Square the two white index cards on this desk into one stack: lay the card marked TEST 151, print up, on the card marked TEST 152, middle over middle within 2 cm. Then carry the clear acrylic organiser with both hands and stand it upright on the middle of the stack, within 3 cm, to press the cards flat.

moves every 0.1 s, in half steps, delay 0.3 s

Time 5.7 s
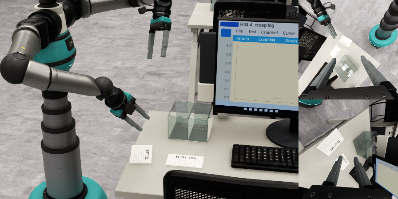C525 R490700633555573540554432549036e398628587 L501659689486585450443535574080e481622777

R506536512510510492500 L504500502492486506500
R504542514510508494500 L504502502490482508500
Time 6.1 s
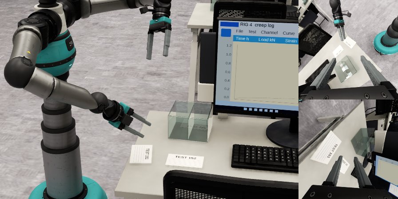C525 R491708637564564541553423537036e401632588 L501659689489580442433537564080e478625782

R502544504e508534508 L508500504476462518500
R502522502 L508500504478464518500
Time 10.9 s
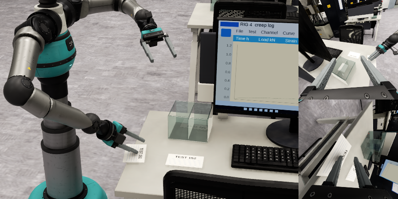C525 R484725640566562542552421533036e396647591 L508661693532543416405509469080e460633804

hold
hold
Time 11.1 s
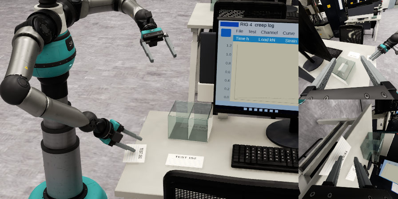C525 R482723640567562542552421533036e394646590 L508661693532543416405509469080e460633804

R490498492504500494500
R478496484508500486500
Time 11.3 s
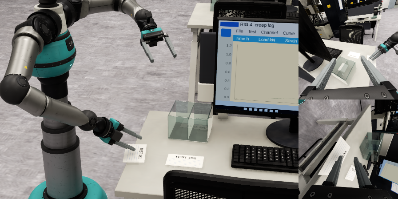C525 R482723641567562542552421533036e394646590 L508661693532543416405509469080e460633804

R468496480512500480500
R466496476516500476500
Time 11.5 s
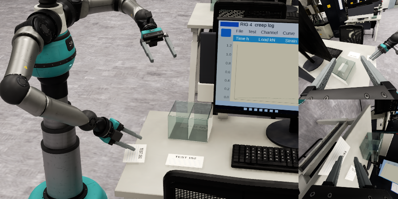C525 R482723641567561542552421532036e394646590 L508661693532543416405509469080e460633804

R464498472518502470500
R460502468522504464500
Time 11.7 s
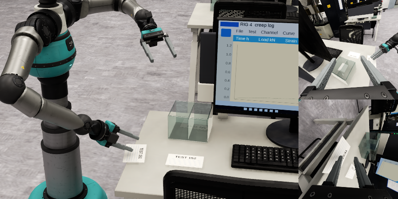C525 R478722638572553545545415529036e389646590 L508661693532543415405509469080e460633804

R460512470524504460500e492550518
R472530480524502458500
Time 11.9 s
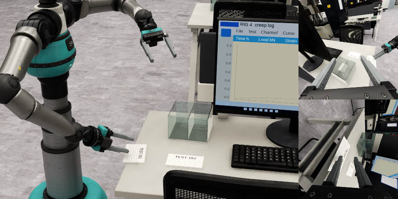C525 R475722636575545548539411524036e387646591 L508661693532543415405509469080e460633804

R490538494524500462500
R512532512518500472500
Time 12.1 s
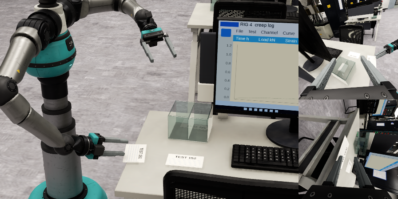C525 R471723632581531550526405516036e385648592 L508661693532543415405509469080e460633804

R530518518510502482500
R528508516
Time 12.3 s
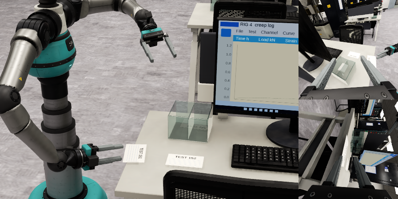C525 R468727630585513551511401507036e385656595 L508661693532543416405509469080e460633804

R518504510502500498500
hold
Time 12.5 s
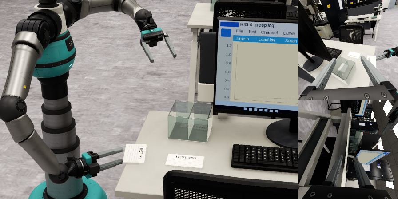C525 R470729632585502552502400501036e387667600 L508661693532543416405509469080e460633804

R502500502
hold
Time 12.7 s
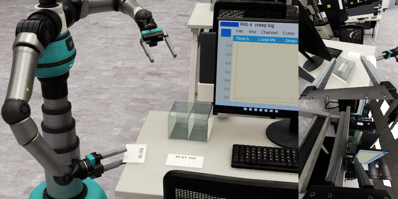C525 R473730634586500552500400500036e389671603 L508661693532543416405509469080e460633804

hold
R502500500500500500464
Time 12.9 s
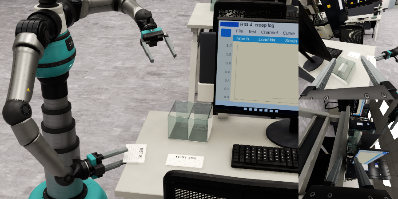C525 R473730634585499552499400499036e390671604 L508661693532543416405510469080e460633804

hold
hold
hold
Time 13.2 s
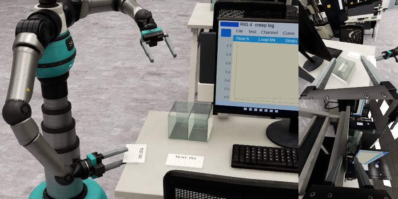C525 R473730634585499552500400500036e389671603 L508661693532543416405509469080e460633804

hold
hold
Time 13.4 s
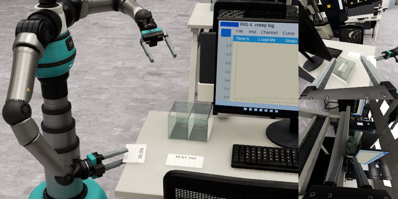C525 R473730634585500552500400500027e390671604 L508661693532543416405509469080e460633804

hold
hold
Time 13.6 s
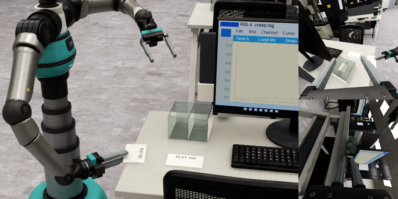C525 R473730634585500552500400499009e390671604 L508661693532543416405509469080e460633804

R500494500
R502480500500500502500
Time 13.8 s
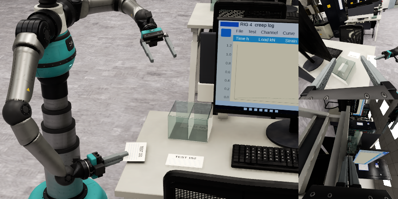C525 R474730634585500552500400499001e390671603 L508661693532543416405509469080e460633804

R506462496500500512500
R516442490502500530500
